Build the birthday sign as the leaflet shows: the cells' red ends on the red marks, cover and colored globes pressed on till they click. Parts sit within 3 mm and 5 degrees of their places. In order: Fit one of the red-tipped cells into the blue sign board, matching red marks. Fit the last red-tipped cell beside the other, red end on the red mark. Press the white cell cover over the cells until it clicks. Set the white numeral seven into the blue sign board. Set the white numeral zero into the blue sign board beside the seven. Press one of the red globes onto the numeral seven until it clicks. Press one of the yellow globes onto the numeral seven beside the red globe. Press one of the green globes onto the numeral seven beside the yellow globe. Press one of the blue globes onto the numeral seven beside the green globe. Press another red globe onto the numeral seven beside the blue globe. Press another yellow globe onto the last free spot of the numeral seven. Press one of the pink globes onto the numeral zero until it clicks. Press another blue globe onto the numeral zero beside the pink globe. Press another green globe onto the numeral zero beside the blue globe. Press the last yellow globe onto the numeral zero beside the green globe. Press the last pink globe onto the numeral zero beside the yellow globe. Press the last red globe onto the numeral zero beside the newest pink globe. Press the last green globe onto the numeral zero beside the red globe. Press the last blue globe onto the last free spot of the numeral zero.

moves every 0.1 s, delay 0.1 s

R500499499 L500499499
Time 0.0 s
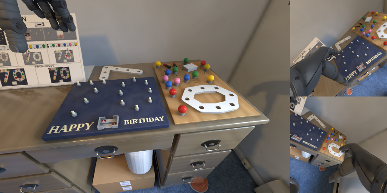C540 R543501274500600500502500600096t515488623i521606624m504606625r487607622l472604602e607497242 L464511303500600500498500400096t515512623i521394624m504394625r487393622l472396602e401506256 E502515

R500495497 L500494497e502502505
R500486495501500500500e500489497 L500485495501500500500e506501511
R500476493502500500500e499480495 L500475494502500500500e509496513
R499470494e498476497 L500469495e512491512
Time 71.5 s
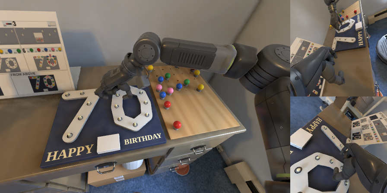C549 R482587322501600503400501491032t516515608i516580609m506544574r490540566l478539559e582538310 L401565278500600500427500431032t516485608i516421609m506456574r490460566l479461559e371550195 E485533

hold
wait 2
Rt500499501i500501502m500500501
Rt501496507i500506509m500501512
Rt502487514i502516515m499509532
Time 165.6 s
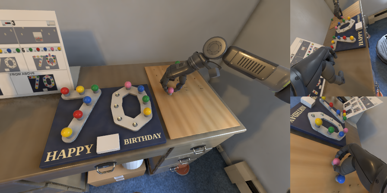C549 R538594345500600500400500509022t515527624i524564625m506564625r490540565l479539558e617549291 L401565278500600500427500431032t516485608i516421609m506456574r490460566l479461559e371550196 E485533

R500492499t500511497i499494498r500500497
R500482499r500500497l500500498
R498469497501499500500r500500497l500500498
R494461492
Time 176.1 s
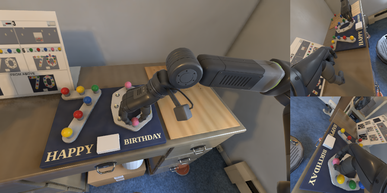C549 R501587300501600500400501492018t515530624i524562625m507562625r491541557l478541552e602542301 L401565278500600500427500431032t516485608i516421609m506456574r490460566l479461559e371550196 E485533

hold
Rt502524492r500502499
hold
Rt501512497i499494498m500495498r500501500
R500498499t501500500i500499500m500499500r500499500
Rt500499500i500501500m500501500
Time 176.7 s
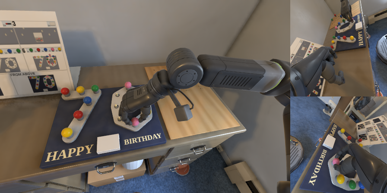C549 R501587300500600500400500492018t515529625i524562625m506562625r490543556l478542551e603542301 L401565278500600500427500431032t516485608i516421609m506456574r490460566l479461559e371550195 E485533

Rt500499500i500502500m500502500r500499500
R501498499t500499500i500503500m500503500
Rt500498499i500503500m500503500
R502494501t500493499i500508500m500508500r500499502l501498502
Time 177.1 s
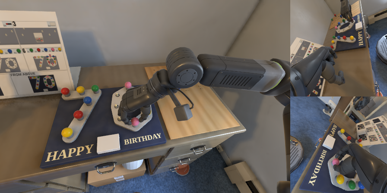C548 R501587300500600500400500492023t515527625i524565625m506565625r490542556l478542551e602542301 L401565278500600500427500431032t516485608i516421609m506456574r490460566l479461559e371550196 E485533

R504487502t500494500r500499506l500499503e501493498
R510481510500503500500r500499505l501498505e508491494
R520481522500507500500i500502500m500502500l500499504e515494489
R530486534500511500500r500500502e522501485
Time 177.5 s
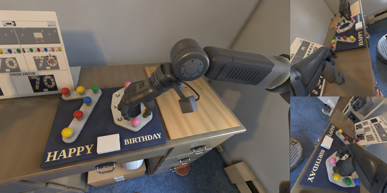C548 R503582303500600500400500494037t514520624i524572625m506572625r490540561l479540555e604539300 L401565278500600500427500431032t516485608i516421609m506456574r490460566l479461559e371550196 E485533

R538492543500513501500r500500502l500500502e525505482
R542498548500514500500r500500502e524506482
R543499550500515500500r500500502l500500502
R543499549500515500500r500500502
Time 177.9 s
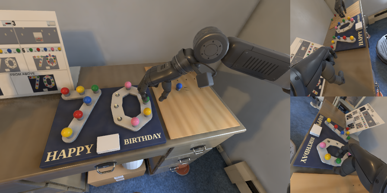C549 R518579321500600500401500513037t514520625i524573625m506573625r490540564l478540558e613540293 L401565278500600500427500431032t516485608i516421609m506456574r490460566l479461559e371550196 E485533

R543499549500515500500r500500502
R543499549500515499500l501499501
R543499549501515499500
R542499549501515500500e502500498
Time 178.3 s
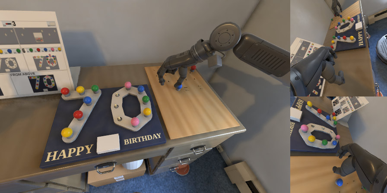C549 R535579342500600500406500533037t514520625i524573625m506573625r490540566l479539560e618543289 L401565278500600500427500431032t516485608i516421609m506456574r490460566l479461559e371550196 E485533

R543500549501515500500e499498501
R542499549501514500500e495498505
R542499549500515499500
R542498549500515500500
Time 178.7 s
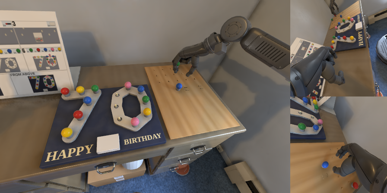C548 R552579362500600500414500552037t514520625i524573625m506573625r490540566l479539560e618543289 L401565278500600500427500431032t516485608i516421609m506456574r490460566l479461559e371550196 E485533

R541499549501515500500
R541500549501515499500
R541500549501515499500
R535505542501512500500e473498520
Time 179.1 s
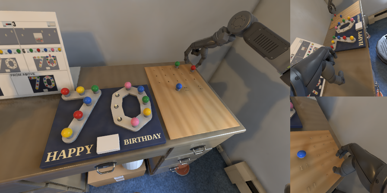C548 R568580383500600499427500569037t514520625i524573625m506573625r490540566l479539560e612544294 L401565278500600500427500431032t516485608i516421609m506456574r490460566l479461559e371550195 E485533

R526513531501509500500
R515517519501506499500
R506517508
R501512502
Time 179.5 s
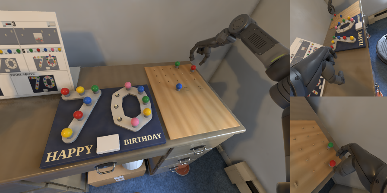C549 R578585394499600499436500577037t514520625i524573625m506573625r490540566l479539560e603544301 L401565278500600500427500431032t516485608i516421609m506456574r490460566l479461559e371550195 E485533

R500506499
hold
hold
hold
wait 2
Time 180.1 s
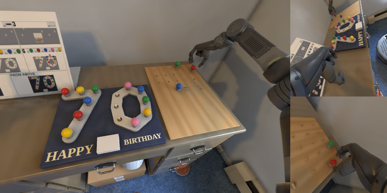C548 R578588394500600500436500577037t514520625i524573625m506573625r490540566l479539560e603546301 L401565278500600500427500431032t516485608i516421609m506456574r490460566l479461559e371550195 E485533

hold
R499499499
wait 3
R500505499t501506500i500495500m500495500
R500512499
R500515498t500505500i500495500m500495500
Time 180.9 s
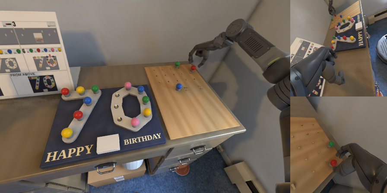C548 R578589394500600500436500577035t515522625i524572625m506572625r490540566l479539560e603546301 L401565278500600500427500431032t516485608i516421609m506456574r490460566l479461559e371550195 E485533

R500511499t500505500i500494500m500495500
R500506499t500505500i500495500m500495500
Rt500505500i500494500m500495500
Rt500504499i499498499m500498499
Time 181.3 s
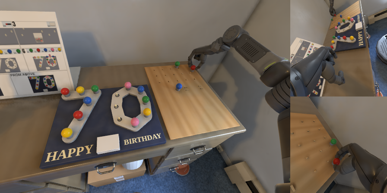C548 R578594394500600500436500577022t515528625i524565626m506565626r490540566l479539560e604549301 L401565278500600500427500431032t516485608i516421609m506456574r490460566l479461559e371550195 E485533

Rt501510497i499496498m500496498r500500498l500501498
Rt502517495i498493498m500493497r500500497l500500497
Rt502518495i499492498m500492497l501500497
Ri499491498m500491497r500500497l501500497
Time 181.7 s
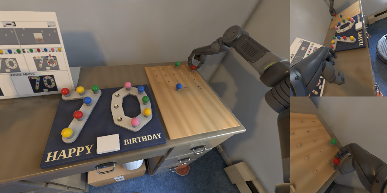C548 R578594394500600500436500577020t515529624i524564625m506564625r490540564l479539557e604549301 L401565278500600500427500431032t516485608i516421609m506456574r490460566l479461559e371550195 E485533

R500499499t501517495r500500497
R500492499l500500498
R500482498r500500497l500500498
R497467496
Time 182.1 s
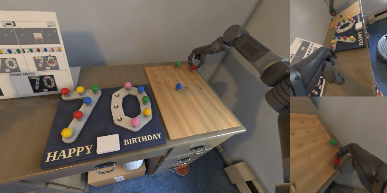C549 R578592394500600500436500577019t515529624i524563626m507564625r491540561l479539555e604548301 L401565278500600500427500431032t516485608i516421609m506456574r490460566l479461559e371550195 E485533

R492458491r500501497l500501498
R479462478500498500500e513482489
R466473466500496500500e521485482
R457486457500495500500r499501499l500501499e522493483
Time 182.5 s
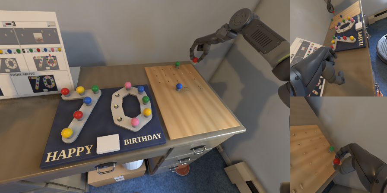C549 R572578389500600500435500576019t515529624i524563626m507564625r491541558l479540552e606542299 L401565278500600500427500431032t516485608i516421609m506456574r490460566l479461559e371550195 E485533

R453494455500495500500e518498485
R453499455499495500500e513499488
R452499454499494501500r500501499l500501499
R453499454500494501500
